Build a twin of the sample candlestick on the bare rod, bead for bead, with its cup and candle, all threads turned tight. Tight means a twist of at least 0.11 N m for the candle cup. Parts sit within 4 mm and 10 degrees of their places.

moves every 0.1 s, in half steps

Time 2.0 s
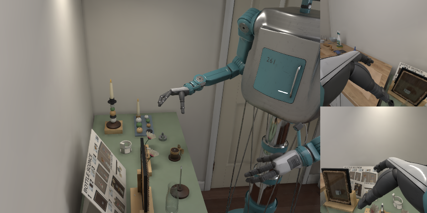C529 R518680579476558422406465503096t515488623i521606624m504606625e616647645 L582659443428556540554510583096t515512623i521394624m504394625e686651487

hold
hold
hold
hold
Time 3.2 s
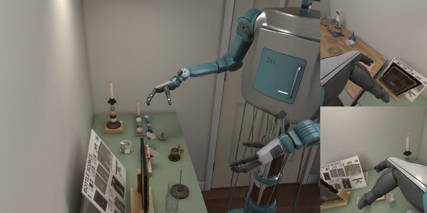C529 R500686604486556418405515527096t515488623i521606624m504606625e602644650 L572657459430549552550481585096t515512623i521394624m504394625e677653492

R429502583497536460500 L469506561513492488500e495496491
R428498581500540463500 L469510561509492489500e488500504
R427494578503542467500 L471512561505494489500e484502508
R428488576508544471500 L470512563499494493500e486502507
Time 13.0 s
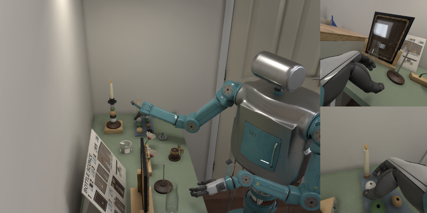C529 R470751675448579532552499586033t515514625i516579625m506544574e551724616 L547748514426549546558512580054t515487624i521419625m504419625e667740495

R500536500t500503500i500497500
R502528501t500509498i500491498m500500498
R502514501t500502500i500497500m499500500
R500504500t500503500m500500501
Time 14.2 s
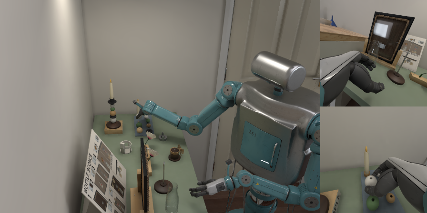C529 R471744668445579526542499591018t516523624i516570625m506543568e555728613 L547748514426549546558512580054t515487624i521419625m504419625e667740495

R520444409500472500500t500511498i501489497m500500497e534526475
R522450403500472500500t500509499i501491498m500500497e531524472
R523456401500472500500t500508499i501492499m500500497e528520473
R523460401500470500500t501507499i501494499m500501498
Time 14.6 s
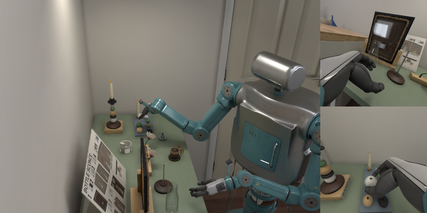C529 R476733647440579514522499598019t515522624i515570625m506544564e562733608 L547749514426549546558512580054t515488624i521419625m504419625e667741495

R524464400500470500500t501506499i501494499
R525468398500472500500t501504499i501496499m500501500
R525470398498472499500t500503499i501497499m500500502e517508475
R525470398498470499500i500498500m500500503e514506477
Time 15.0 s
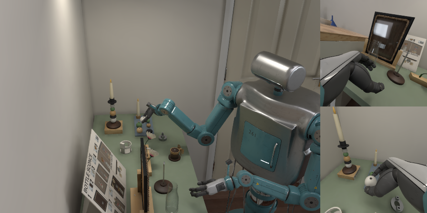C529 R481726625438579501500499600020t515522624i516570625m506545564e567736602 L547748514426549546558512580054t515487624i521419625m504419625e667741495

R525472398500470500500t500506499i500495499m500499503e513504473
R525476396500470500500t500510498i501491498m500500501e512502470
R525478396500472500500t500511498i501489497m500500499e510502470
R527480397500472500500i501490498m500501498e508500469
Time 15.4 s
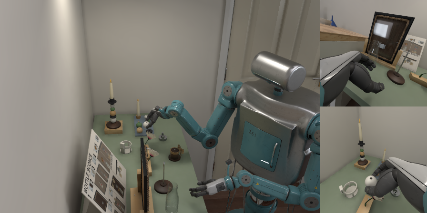C529 R487720602440579488478498598019t515522624i515570625m506544566e570737595 L547748514426549546558512580054t515487624i521419625m504419625e667741495

R529480397498470499500i501490498m500501498e507500466
R529482397498470499500t501511498m500501498e508498464
R530484396500470500500e508496464
R530486396500472500500e510496465
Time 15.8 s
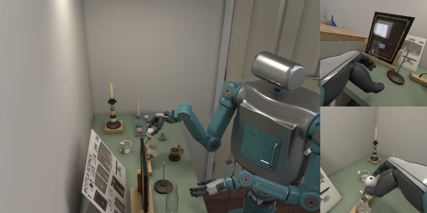C529 R494716579444579475458498591020t515523624i515570625m506545563e572736588 L547748514426549546558512580054t515487624i521419625m504419625e667741495

R532490396498472499500t501509498i501491498e511496463
R532492396498470499500e513496464
R534494397500470500500t500508499e502496479
R534498397500470500500e496494490
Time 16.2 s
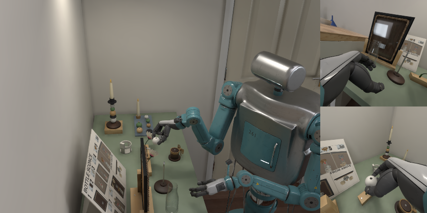C529 R501714556450579464439499579020t515522624i515570625m506545563e574735581 L547748514426549546558512580054t515488624i521419625m504419625e667741495

R535504398500470500500e498494488
R536508400498472499500i501492499e492494493
R531514420498482499500t501508499i501493499e497498492
R523518444498490499500t501507499i501494499e506500490
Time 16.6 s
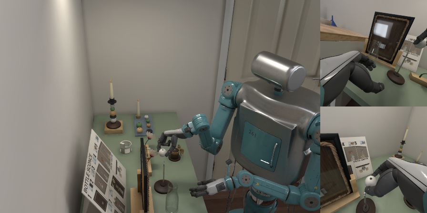C529 R509716535458579455426498567020t515522624i515570625m506545563e573735579 L547749514426549546558512580054t515487624i521419625m504419625e667741495

R513512469t501506499i501495499e509500493
Rt500504499i500496499m500499501
Rt500503499i500497499m500499502
Rm500499503
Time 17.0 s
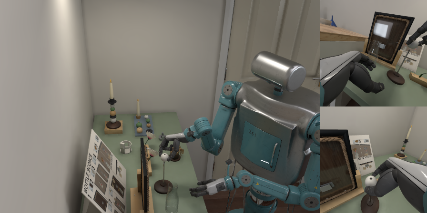C529 R511717531459579454425499566020t515522624i515570625m506544564e574735579 L547748514426549546558512580054t515488624i521419625m504419625e667740495

Rt500505499i501495499m500499503
Rt500509499i501492499m500500501
R500502500t501513498i502488498m500501499
R498508499m500501498
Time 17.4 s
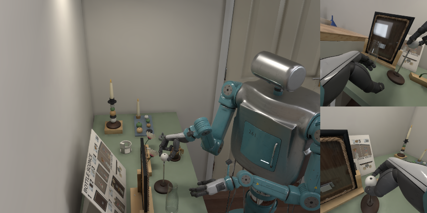C529 R511717531459579454425499566019t515522624i515570625m506544566e574735579 L547748514426549546558512580054t515487624i521419625m504419625e667740495

R496514498t500511498m500501497
R497518501t500508498i500492498
R500528500t500506499i500494499
R500540500t500504499i500495499m500499501
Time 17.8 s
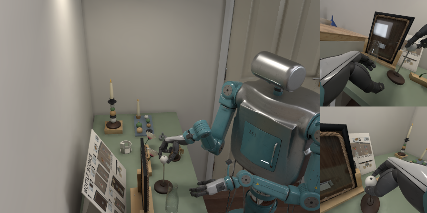C529 R510722531459579454424499566020t515522624i515570625m506545563e576736581 L547748514426549546558512580054t515488624i521419625m504419625e667740495

R500554500t501504500i501497500m500499503
R500566500t500503500m500499504
R500572500i500498500m500499504e513512542
R500572500t500502499m500500504e491508555
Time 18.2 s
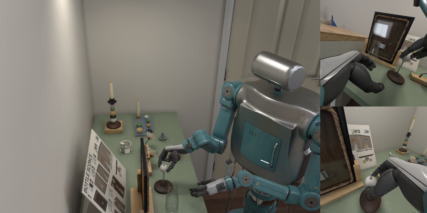C529 R510735531459579454425499566020t515522625i516570626m506544567e581739588 L547748514426549546558512580054t515487624i521419625m504419625e667741495

R500572500i500498499m500500503e479502556
R500572500m500500503e474498552
R500562500e476496542
R499544502t501506500i500495499e482496527
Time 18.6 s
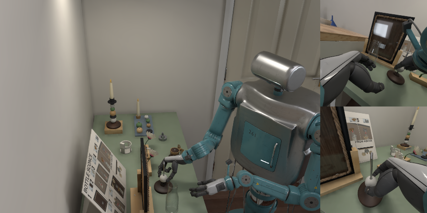C529 R510750530459579454425499566020t515522624i515571625m506543571e576739599 L547748514426549546558512580054t515488624i521419625m504419625e667741495

R501524503t501510499i501491498m500500499e490498513
Rt502514497i502486497m500500497e496498505
Rt501512497i502487497
R501502498t500510498i501489498m500500497
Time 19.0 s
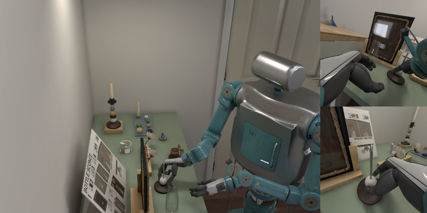C529 R510753531459579454425499566018t516523624i516570625m506543569e575738601 L547748514426549546558512580054t515488624i521419625m504419625e667740495

Rt500509498i500491498m500500497
Rt500505499i500495499m500500499
R500500500501498498500t500501500i501500500m500500502
Rt500499500i501501500m500500502
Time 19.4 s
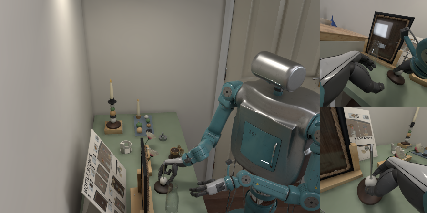C529 R510753531460579454424499565019t516522624i515570625m506543567e575738601 L547748514426549546558512580054t515487624i521419625m504419625e667740495

R499498502502498501500t500499500i500501500
R504484510t500498500i500502500
R515458528500498500500t500497500i500503500
R513436547t500494500i500505500m500500503
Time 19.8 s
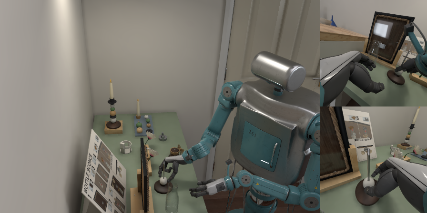C529 R512749533460579454423499564023t516520624i516573625m506543568e575738603 L547749514426549546558512580054t515488624i521419625m504419625e667740495

R504424560501498498500i500505500m500500504e481492535
R489422569501496498500m500500504
R476426574503496499500m500500503
R466434577503496499500m500500502
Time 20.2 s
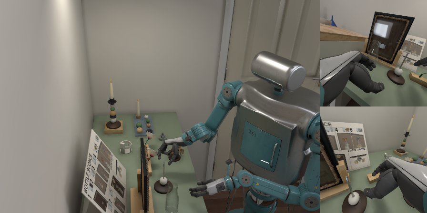C529 R510733548462580453422499562030t515515624i516578625m506543573e570736611 L547748514426549546559512580054t515487624i521419625m504419625e667740495

R458442580e465478548
R451450582501496498500e469474554
R448456585e477472556
R445464588500498500500
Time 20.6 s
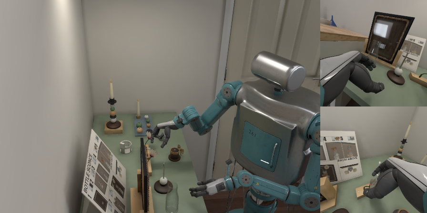C529 R500721566464580453420500560030t515515624i516578625m506543574e564731622 L547748514426549546559512580054t515488624i521419625m504419625e667740495

R444472589502496501500i499501500
R445480592503496499500
R448488595
R452498597500498500500
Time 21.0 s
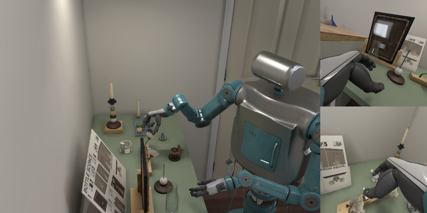C529 R490717583466581452418500558031t515515624i515578625m506543574e564726634 L547748514426549546559512580054t515488624i521419625m504419625e667740495

R455506598502498501500
R461516601503498499500e526488541
R469526602503498499500e532490539
R476534600500498500500
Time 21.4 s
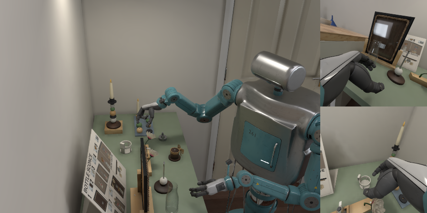C529 R480720607468582452417500556031t515515624i515579625m506543574e570723642 L547749514426549546559512580054t515488624i521419625m504419625e667741495

R486540598500496500500
R495550595
R506558591503498499500
R515564586503498499500
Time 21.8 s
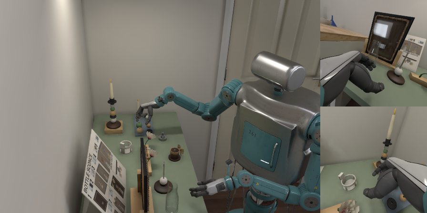C529 R479730628470582452415500553031t515515624i515579625m506543574e579724647 L547748514426549546559512580054t515488624i521419625m504419625e667741495

R523568581503498499500
R529572572502498501500
R533576563
R532572550
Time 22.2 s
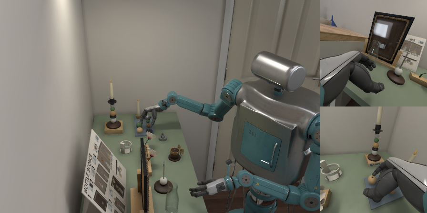C529 R484746644471583452414500552031t515515624i515579625m506543574e590725648 L547748514426549546559512580054t515488624i521419625m504419625e667741495

R524558531501500498500
R513536516
R504516506
hold
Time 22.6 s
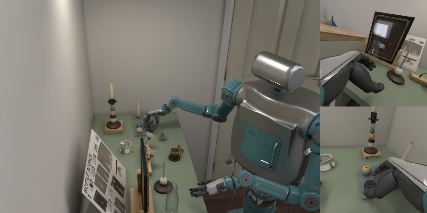C529 R488754649471583452414500552031t515515624i515579625m506543574e594726647 L547748514426549546558512580054t515488624i521419625m504419625e667741495

hold
hold
R501512498
R501522498
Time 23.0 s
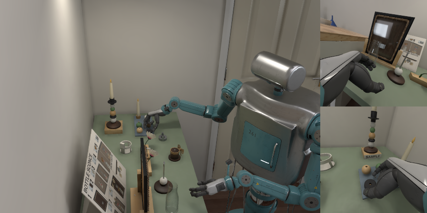C529 R488756649471583452414500552031t515515624i515579625m506543574e594726647 L547748514426549546558512580054t515488624i521419625m504419625e667741495

R500526500
R500522500
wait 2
Rt499500500 L500500500
hold
Rt499503500i500497500
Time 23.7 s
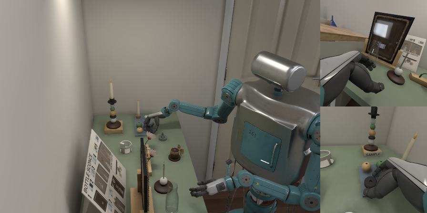C529 R488759649471583452414500552030t516515624i515578625m506543574e594727646 L547748514426549546558512580054t515488624i521419625m504419625e667741495

Rt499505500i500495500
hold
Rt499504500i500495500
Rt499504500i500496500
hold
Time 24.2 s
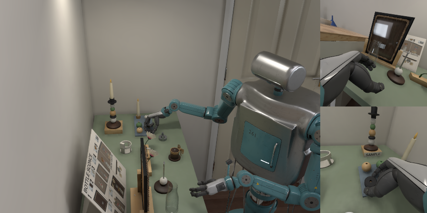C529 R488759649471583452414500552024t516519625i515574625m506543574e594727646 L547748514426549546558512580054t515487624i521419625m504419625e667741495

Rt500513498i501488498m500500498
Rt501521495i502480495m500500497
Rt501521495i503479495m500500497
Rt500518496i502481496m500500497
R500504500t500516496i502484496m500500497
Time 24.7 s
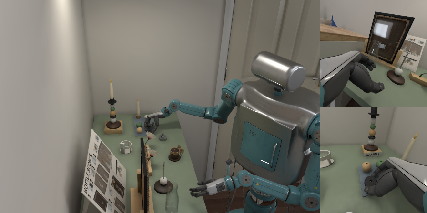C529 R488759649471583452414500552020t516522624i516571625m506543570e594727646 L547748514426549546558512580054t515488624i521419625m504419625e667741495

Rt500513497i501487497m500500497
Rt500510498i501490498m500500497
Rt499507499i500493499m500500497
R500500500t499507499i500494499m500500497
R500496500t499507499
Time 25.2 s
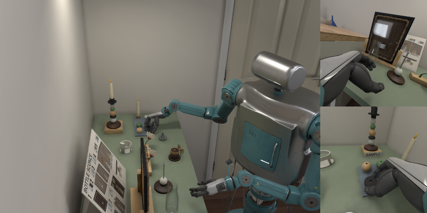C529 R488759648471583452414500552021t516521624i515571625m506543565e594727646 L547748514426549546558512580054t515488624i521419625m504419625e667741495

R500490500t499506499i500495499m500501498
R501480498t500504499i500497499m500501500
R500452494500498500500m500500502
R499424487500494500500m500500503
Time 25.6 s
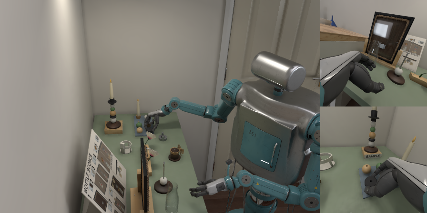C529 R488756648472583452414500552022t515521624i515572625m506544564e594726647 L547748514426549546558512580054t515488624i521419625m504419625e667741495

R500408470500492500500
R501406451500492500500t501506499i501494499
R503418430500492500500t501507499i501493499m500500499
R504432415500492500500t500509499i501491499m500500498
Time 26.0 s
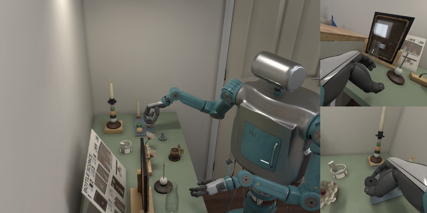C529 R488735638474583451411500546022t516521624i515572625m506544567e590722651 L547748514426549546558512580054t515488624i521419625m504419625e667741495

R506444405500492500500t500511498i501490498m500500497
R508454397498492499500t500512498i501489498m500501498
R509466393498492499500m500501498
R512474392500492500500t501511498
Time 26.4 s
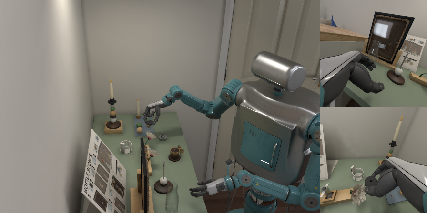C529 R490725616477583449409500541021t516522624i515571625m506545564e584723649 L547748514426549546558512580054t515488624i521419625m504419625e667741495

R514478391500492500500t501510498i502490498
R514480391498492499500t500509499i501491499e457498484
R517486390497494501500t500508499i501492499e452498480
R519488391499496502500e448502470
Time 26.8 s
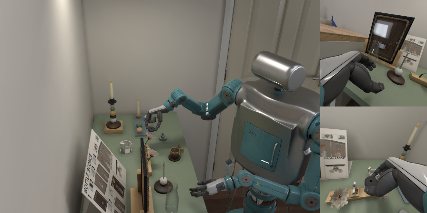C529 R493721595479583448407500537022t516522624i515571625m506545563e574723645 L547748514426549546558512580054t515488624i521419625m504419625e667740495

R521490390t500506499i501494499e443504459
R521492390t500504499i501496499m500500501
R525496391t500503499i501497499m500499503
R528496390t500503500m500499504
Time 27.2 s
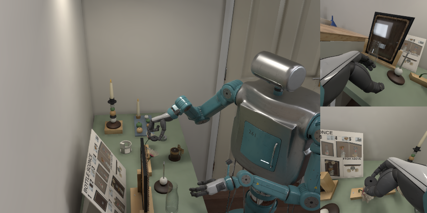C529 R498719568479583448407499537022t516521624i515572625m506545564e562724635 L547748514426549546558512580054t515488624i521419625m504419625e667740495

R528498388t500505499i500495499
R530500389t501509499i501491499m500500501
R533500393t501513498i501488498m500500499
R534502397t501512498i501489498m500500497e481506408
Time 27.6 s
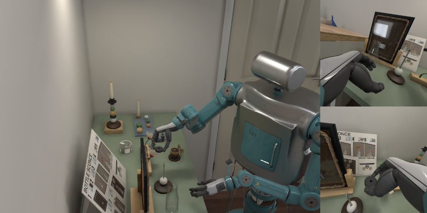C529 R505718545479583448407499537021t516521624i515571625m506544567e554727614 L547748514426549546558512580054t515488624i521419625m504419625e667740495

R531506413t501511498i501490498e491504427
R524510436t500508499i501492499m500501498
R514508467t500506499i501494499
Rt500504499i500496499m500500501
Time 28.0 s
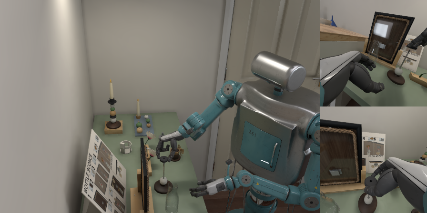C529 R510720531479583448407500536021t516522625i515571625m506545564e553727602 L547748514426549546558512580054t515488624i521419625m504419625e667740495

R500500500498498499500m500499503
Rt500503500i500497500m500499504
Rt500505500i501496500
hold
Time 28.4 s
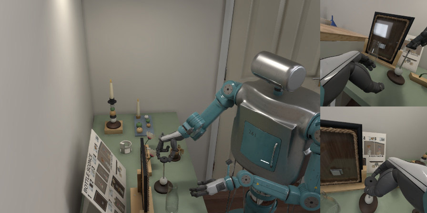C529 R510720531480583447407500536022t516521625i515572626m506544567e553728602 L547748514426549546558512580054t515488624i521419625m504419625e667740495

Re475482518
Rt500504499e454462533
Ri500496499e449452535
Rt500503499i500497499m500500501e450448532
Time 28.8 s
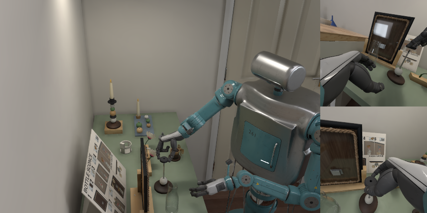C529 R510720531480583447407500536022t516521625i515572626m506544568e545721608 L547748514426549546558512580054t515488624i521419625m504419625e667740495

Rt500502499m500500502e454446529
Re465456522
R499500502t500505499i500495499
Rm500500499
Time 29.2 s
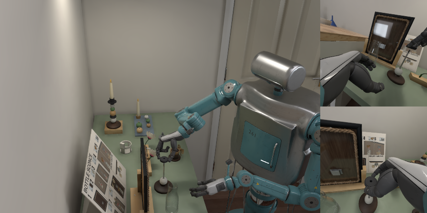C529 R510720531480583447407500536022t516521624i515572625m506544569e538713612 L547748514426549546558512580054t515488624i521419625m504419625e667741495

Rt500507499i500494499m500500498
Ri501494499
Rm500500498
R501502498
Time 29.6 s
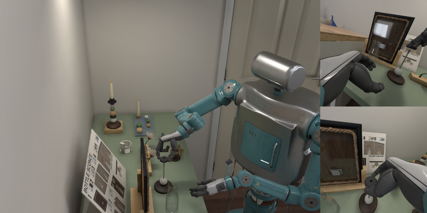C529 R510720531480583447407500536021t516521624i515572625m506544567e538713612 L547748514426549546558512580054t515488624i521419625m504419625e667741495

R501506498t500506499
R501512498
R500518500
R500528500
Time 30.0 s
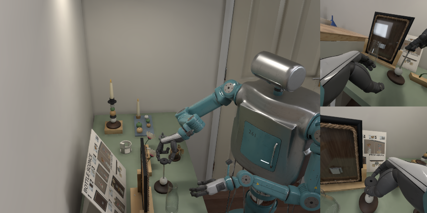C529 R510723530480583447407500536021t516521624i515572625m506544567e539714613 L547748514426549546558512580054t515488624i521419625m504419625e667741495

R500540500
R500554500e513510516
R502566501e516512519
R499570502e519514517
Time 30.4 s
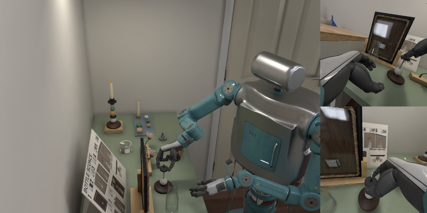C529 R510736530480583447407500536021t516521624i515572625m506544567e542716616 L547748514426549546558512580054t515488624i521419625m504419625e667741495

R500570500e521516513
R500558500e518514509
R502540501e512508503
R502522501
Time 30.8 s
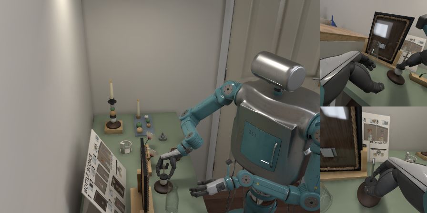C529 R510746531480583447407500536021t516521624i515572625m506544567e546719619 L547748514426549546558512580054t515488624i521419625m504419625e667741495

hold
R500502500
hold
Ri500495500
Rt500503500i500498500
R500500500503498499500t500499500i500500499
Ri500501500
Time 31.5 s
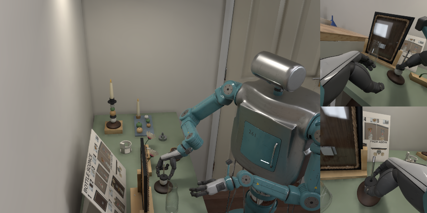C529 R510747531481583448406500535022t516521624i515573625m506544567e546719619 L547748514426549546558512580054t515488624i521419625m504419625e667741495

R499498502t500498500i500501500
R498480514t500498500i500502500
R497456533500502500500t500496500i500503500
R490438552500508500500t500492500i500509500m500500503
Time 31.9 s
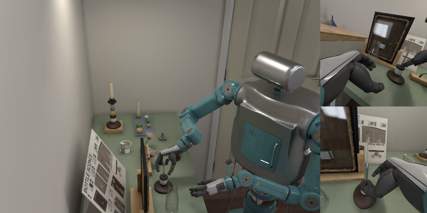C529 R510741535480583448407500536027t516517624i515575625m506544567e545717622 L547748514426549546558512580054t515488624i521419625m504419625e667741495

R482430566503516499500m500500505
R473432576505520498500m500500506e479458535
R469438580508522497500e480452539
R466444583508522497500t499499500m500500503
